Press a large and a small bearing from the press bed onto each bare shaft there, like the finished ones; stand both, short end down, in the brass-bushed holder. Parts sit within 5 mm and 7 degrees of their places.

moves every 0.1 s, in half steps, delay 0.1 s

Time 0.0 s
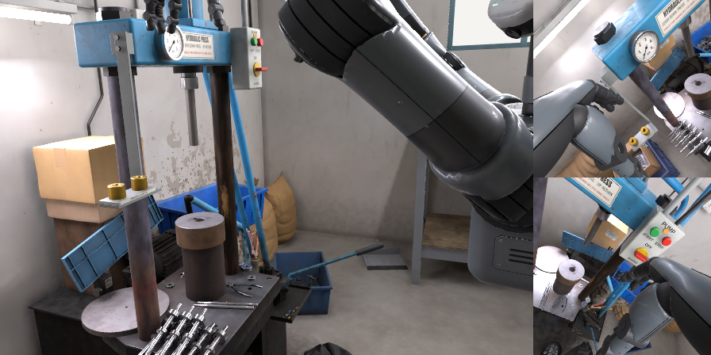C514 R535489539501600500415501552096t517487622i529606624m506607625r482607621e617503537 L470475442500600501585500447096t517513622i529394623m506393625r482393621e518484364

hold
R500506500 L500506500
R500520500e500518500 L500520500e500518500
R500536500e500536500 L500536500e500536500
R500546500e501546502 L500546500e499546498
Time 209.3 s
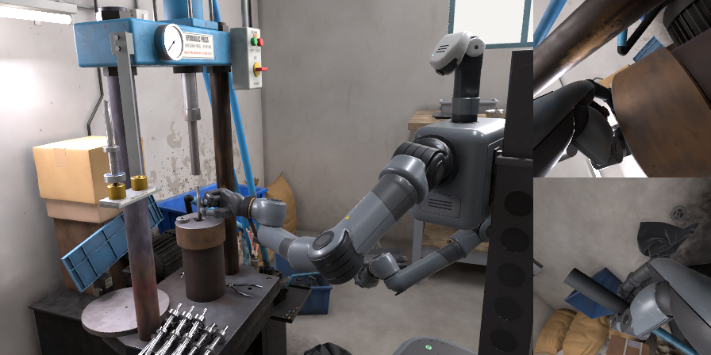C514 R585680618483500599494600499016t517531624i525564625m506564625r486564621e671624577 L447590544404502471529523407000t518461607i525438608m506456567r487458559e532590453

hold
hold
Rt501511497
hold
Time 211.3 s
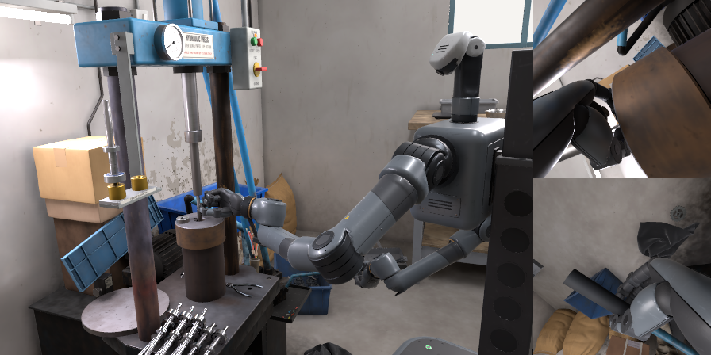C514 R585680618483500599494600499018t516529624i525564625m506564625r486564621e671624577 L447590544404502471529523407000t517461607i525438608m506456567r487458559e532590453

Rt502512497 Lt501498499
hold
hold
hold
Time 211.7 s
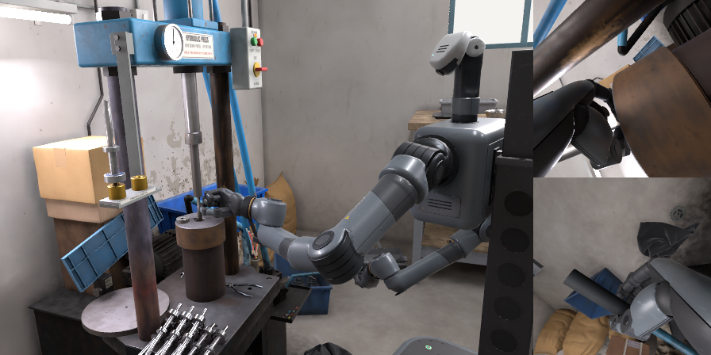C514 R585680618483500599494600499018t517529624i525564625m506564625r486564621e671624577 L447590544404502471529523407000t517460607i525439608m506456567r487458559e532590453

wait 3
Lt500499500i500501500
Lt500501500i500499500
hold
Lt500502500i500498500
Lt500502500i500499500
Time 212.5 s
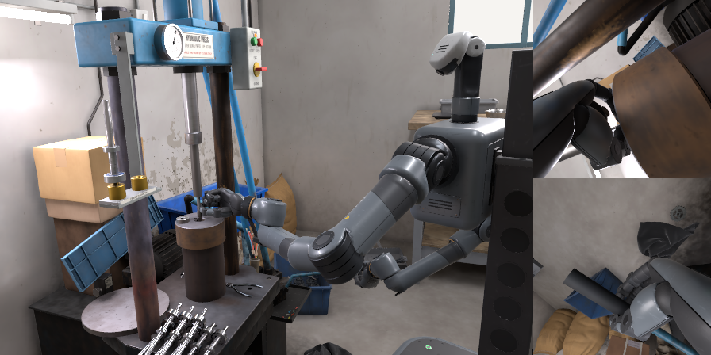C514 R585680618483500599494600499018t517530624i525564625m506564625r486564621e671624577 L447590544404502471529523407000t517461607i525438608m506456567r487458559e532590453

Lt500504500i500501500m500500501r500500501
L498500504t500506500i500502500m500501504r500501504
L497500505m500500505r500501505
L495502507i500501501m500500506r500501505
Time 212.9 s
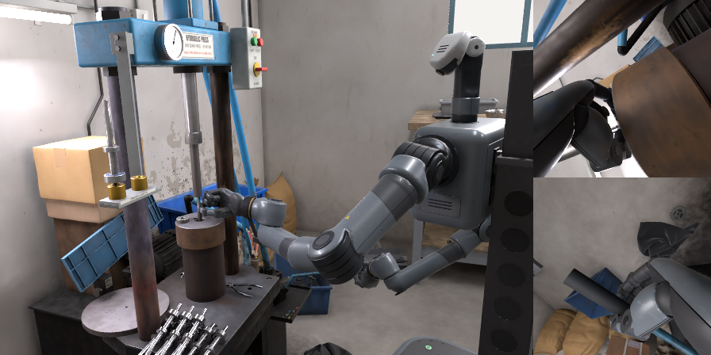C514 R585680618483500599494600499018t517530624i525564625m506564625r486564621e671624577 L446590544404502471529523407002t517466607i525438608m506456569r487459562e532590454

L493502508t500502501
Lm500500503r500501502
Rt501512497
L498500501t500499500i500501500r500500501
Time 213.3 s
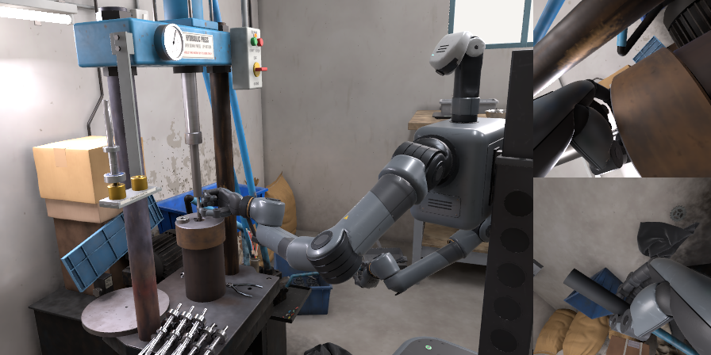C514 R585680618483500599494600499018t517530624i525564625m506564625r486564621e671624577 L445590545404502471529523407005t517469608i525439609m506456574r487460566e532591455

Lt500495500i499505500r500500501
hold
Lt501500500i499505500
Li500505500
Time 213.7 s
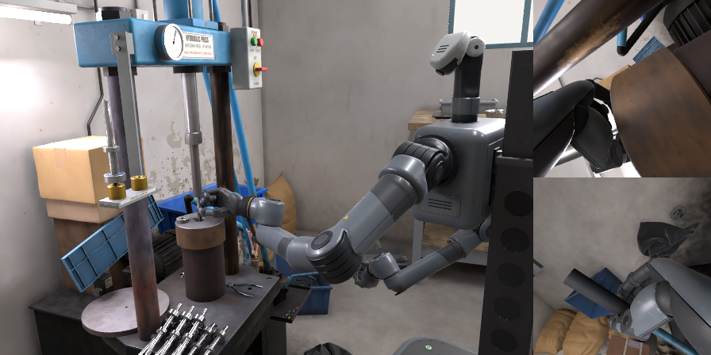C514 R585680618483500599494600499017t517530624i525564625m506564625r486564621e671624577 L445590545404502471529523407001t517467608i525443609m506456575r487460567e532591455

Lt501498498i500502498
Lt501493497i500504497m500500498r500500497
Lt501490495i500506495m500500497
Lt501491496r500500497
Lt501491497i500507497m500500497r500500497
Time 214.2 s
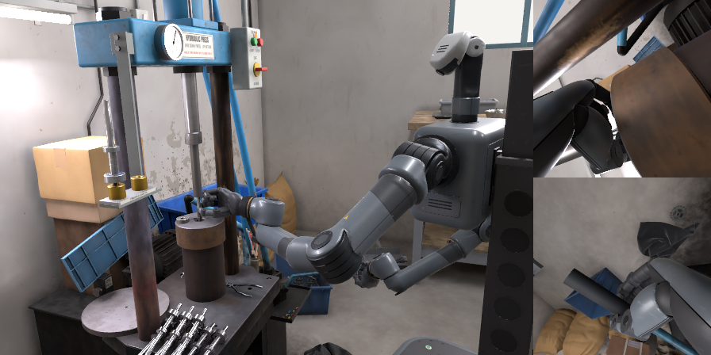C514 R585680618483500599494600499017t517530623i525564625m506564625r486564621e671624577 L445590545404502471529523407000t517466607i525445608m506456573r487460565e532591455

Lm500500497r500500497
Lm500500497r500500497
Lm500500497r500500497
hold
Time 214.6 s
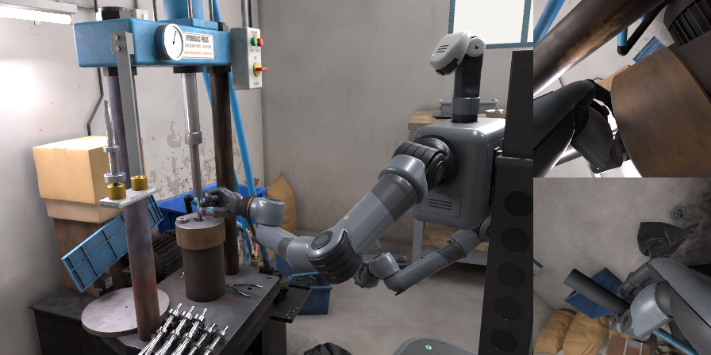C514 R585680618483500599494600499017t517530623i525564625m506564625r486564621e671624577 L445590545404502471529523407000t517466607i525445609m506456569r487460561e532591454

R500494500501500494500 Lm500500497r500499497
R496472498502500486500
R489446496504500476500 Lm500500497
R482422497505500468500 Lr500499499
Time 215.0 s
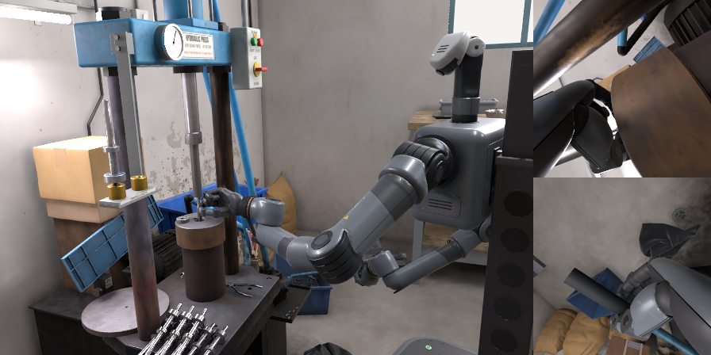C514 R585675618483501598501600499016t517531623i525564625m506564625r486564621e670624576 L445590545404502471529523407000t517466607i525445609m506456566r487459558e532591454

R472410494507502464500t501509498
R468406492507502464500t500506498
R461408490507502464500t500502499 L498502501500500500500
R455410492507500464500t499495501
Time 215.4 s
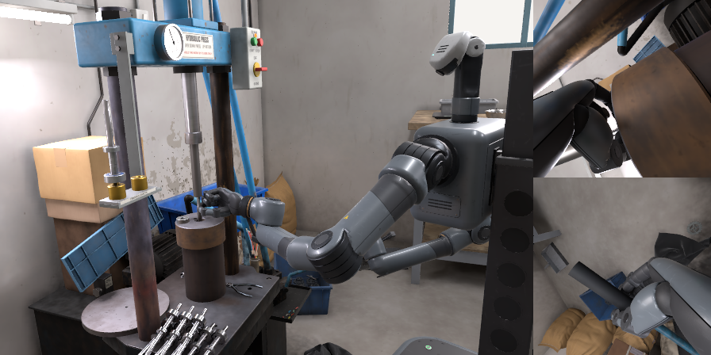C514 R579656617483501598526596503009t518540621i525567625m506564625r486564621e660625575 L445590545404502471529523407000t517466607i525446609m506456564r487458557e532591454

R461426493506500469500t499491502
R472448494505502481500t499491502i499493499
R483468498504502489500i499490499
R493482498502500496500t500497501i499488498
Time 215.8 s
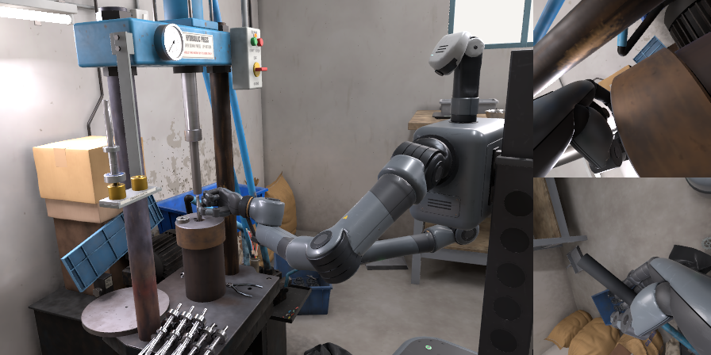C514 R572644616483501599544590507020t517532623i526572626m506564625r486564621e650625576 L445590546404502471529523407000t516465607i525445609m506456564r487458557e532591455

Ri499486497
R500494500i499484496 L502500499
Ri499484496 L500494497
Ri499483496 L500486497
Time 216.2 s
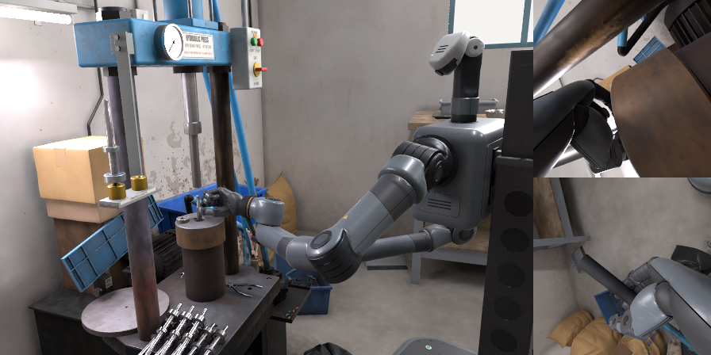C514 R572643616483500599544589507021t517529624i526570625m506564625r486564621e650624576 L445590546404502471529523407000t516465607i525445609m506456564r487458557e532590455

Ri499483496 L502480499
Ri499483496 L502474499
L502472499t501495498i500506496m500499499r500499499
Ri499485496 L502472499
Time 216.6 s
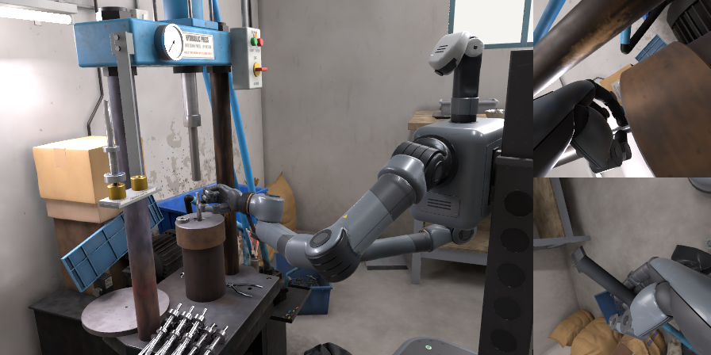C514 R572643616483500599544589507019t517529624i525566625m506564625r486564621e650624576 L445587545404502471529523407000t517465607i525445609m506456564r487458557e531590454

Ri499485496 L503472498t501494497
L503472498t501493497i499507495
L503472498
L503472498
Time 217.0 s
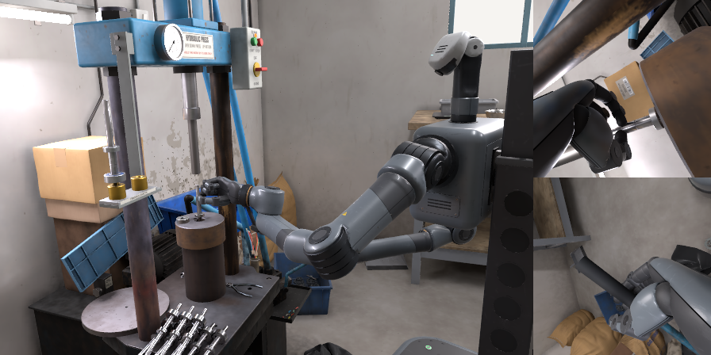C514 R572643616483500599544589507018t517529624i525564624m506564625r486564621e650624576 L445581545404502471529523407000t517465607i525445609m506455563r486457556e530588454

L505472496
L503472495
L502472496
Ri499486497 L503472498
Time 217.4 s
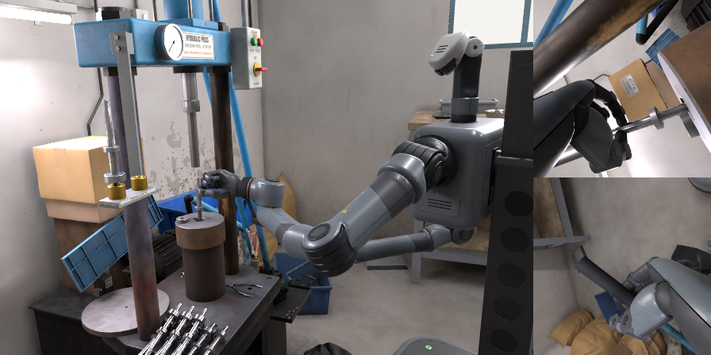C514 R572643616483500599544589508018t517529624i525564624m506564625r486564621e650624576 L446575545404502471529523407000t517465607i525445609m506455563r486457556e529585453

L505474496e493484498
L505472496e493482495
L505472496
L503472498
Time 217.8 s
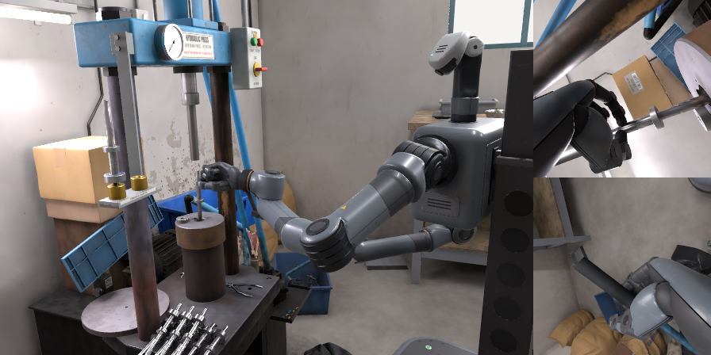C514 R572643616483500599544589508018t517529624i525564625m506564625r486564621e650624576 L447569545404502471529523407000t517465607i525445609m506455563r486457556e528582453

Ri499487496 L502472496
L503470495
L505474491501500494500
Ri499488496 L506480482504502486500
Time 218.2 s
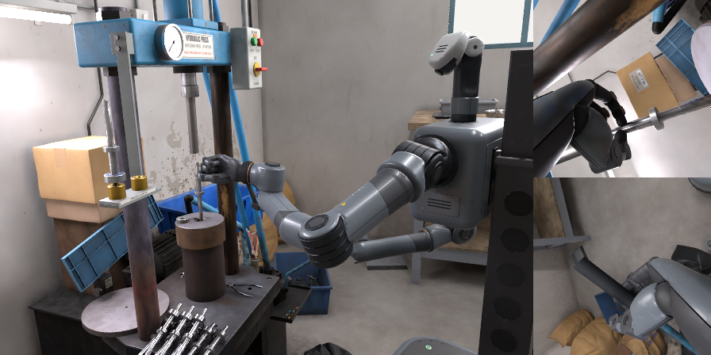C514 R572643616483500599544589507017t517529624i525563625m506564625r486564621e650624576 L447564544404503471529523407000t516465607i525445609m506455563r486457556e527580452

L501492479510504471500
L491504479512508457500
R502498499i499489496 L478514492513514449500
R504502499498500501500 L468520508512520447500
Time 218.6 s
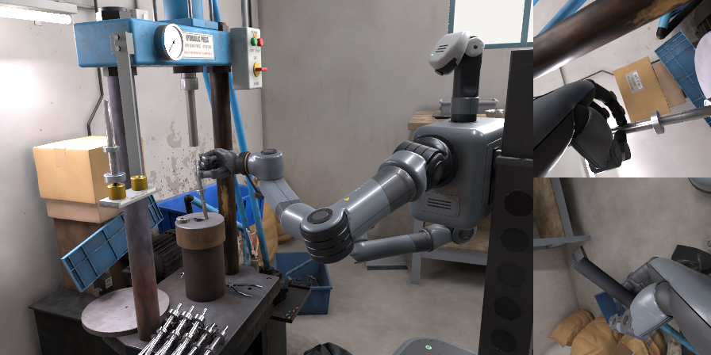C514 R572643616483500599544589508017t517529624i525563624m506564625r486564621e650624576 L447564541406523475530522407000t516465607i525445609m506455563r486457556e528576448

R513518500498500510500 L461526518510526451500
R526538500497500518500i499490497 L462532520508532453500
R532554502495500522500 L468536518506536457500
R534562504494500525500i499492498 L474536513504538461500t503493498i499509495e485442507
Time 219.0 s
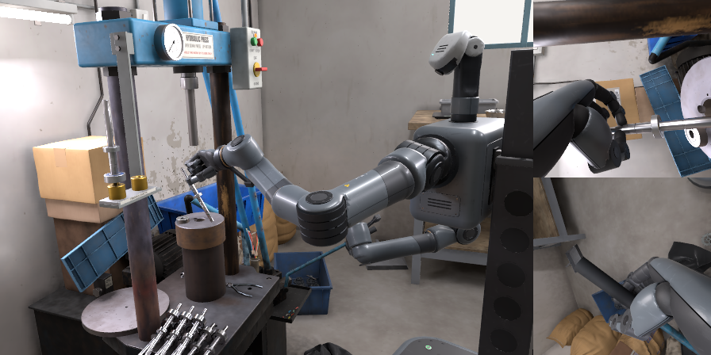C514 R575648617483500599537592507017t517529624i525561624m506564625r486564621e655625576 L439571545418557495520519404000t515464607i525445609m506455563r486457556e525566448

R530560502495500522500 L482538512501540466500e484474518
R523548500495500517500i500497499 L487542513498544468500e479504535
R514532499495500509500i500500501 L494546518497550471500e474526551
Ri500500501 L499544524497554477500
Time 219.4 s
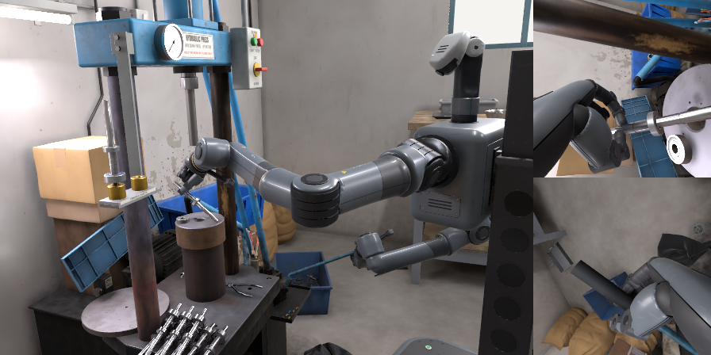C514 R581660617483500599521598504014t517529624i524557623m506564625r486564621e664625576 L435581549441578519491518402000t515464607i525445609m506455563r486457556e520561455

Ri500502501 L504544525495554481500
R501502502500500500500i501506501 L509540524494554487500
Ri501506501 L512536521495550491500
L511530517497544493500
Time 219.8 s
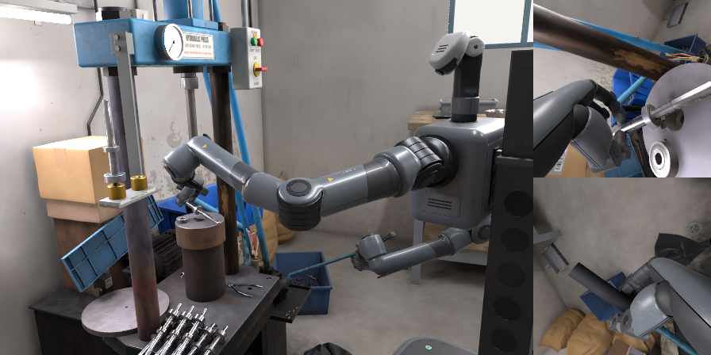C514 R581661617483500599520598503016t517530624i525560624m506564625r486564621e665625576 L437590555463585537455519413000t516465608i525445610m506455563r486457556e514566472

Ri500503501 L510524512496538495500
Ri500501500 L510522510498534497500
L509518508498528497500
L508514507499522498500
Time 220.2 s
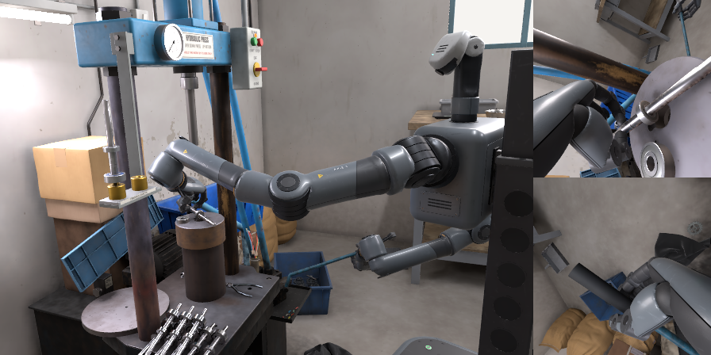C514 R581661617483500599520598503018t517530624i525564625m506564625r486564621e665625576 L440596558478587544433520428000t516465608i525445610m506455563r486457556e511564487

L507512505498518501500
R502498499 L507510502498514501500t503494497i500508494
L503504500500508500500t502497499i500504498
L502504499t501500500i500500501
